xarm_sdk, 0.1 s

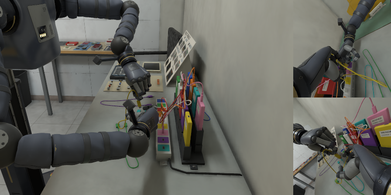R 448 -72 870, -51 83 -25, 83 54 12, 20, tips 16 22 107, 17 71 108, 6 44 67, -10 40 59, -22 40 54. L 454 -65 907, 26 -14 -96, -44 87 -25, 0, tips 17 -38 107, 19 -52 109, 7 -45 63, -10 -43 56, -22 -42 51. Base. Camera 517 -775 1265, -5 90 -44, 100 6 1
right.set_servo_cartesian([447.7, -72.0, 870.1, 154.9, -74.3, 147.4])
right.set_gripper_position(177)
right.move_thumb(16.0, 22.4, 107.4)
right.move_index(16.7, 70.9, 108.1)
right.move_middle(6.3, 44.1, 66.6)
right.move_ring(-9.8, 39.9, 58.6)
right.move_little(-22.2, 40.4, 53.7)
left.set_servo_cartesian([454.3, -65.0, 907.4, -165.5, 9.3, -150.9])
left.set_gripper_position(0)
left.move_thumb(17.0, -37.8, 106.6)
left.move_index(18.9, -52.5, 108.7)
left.move_middle(6.6, -45.1, 62.6)
left.move_ring(-10.4, -43.2, 55.8)
left.move_little(-21.6, -41.7, 51.1)
base.move(0.0, 0.0, 0.0)

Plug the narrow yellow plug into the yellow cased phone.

right.set_servo_cartesian([469.1, -105.2, 871.0, 156.1, -71.6, 146.9])
right.set_gripper_position(376)
right.move_thumb(13.3, 6.5, 120.1)
right.move_index(15.1, 85.1, 119.9)
right.move_middle(6.3, 44.1, 72.3)
right.move_ring(-10.2, 40.6, 62.1)
right.move_little(-21.2, 39.6, 57.7)
left.set_servo_cartesian([485.5, -88.7, 929.7, -166.1, 6.5, -141.3])
left.move_thumb(21.4, -62.4, 88.4)
left.move_index(25.1, -29.5, 88.6)
left.move_ring(-10.3, -42.9, 55.7)
left.move_little(-21.2, -41.7, 51.2)
